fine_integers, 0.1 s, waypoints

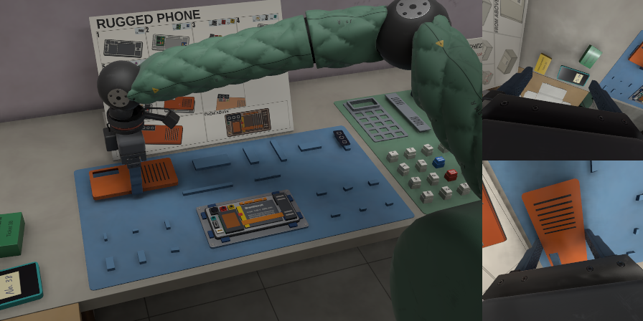R 848 51 785, 0 0 -100, -99 17 0, 82. L 783 424 997, 0 0 -100, 0 -100 0, 110. Camera 34 266 1506, 67 -38 -64, -47 -88 4
84754,5058,78520,20263,-23996,55,8152,78341,42379,99739,-31415,-7,26,11000

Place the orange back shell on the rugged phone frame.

84699,5031,79189,20286,-24014,26,7755,78356,42452,99686,-31406,-8,13,11000
